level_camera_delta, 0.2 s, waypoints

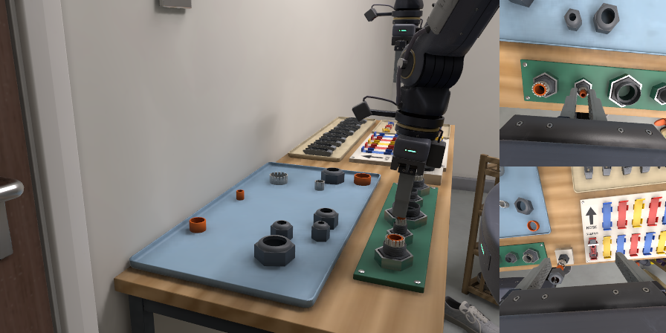R 374 108 1158, -1 100 0, 41 0 91, 110. L 241 272 695, -9 100 4, 40 0 91, 18. Base. Camera 1164, 0 28 96, 100 1 0

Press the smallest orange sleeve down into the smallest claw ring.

R500500500 L500499500495500490500 B500500500
